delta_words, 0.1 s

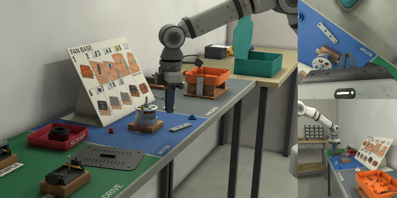R 73 400 1369, 0 100 0, 24 0 -97, 8. Camera 498, 1 26 97, 100 -2 0

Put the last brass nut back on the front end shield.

R left 3 up 20 away 7 ccw 10 close 8
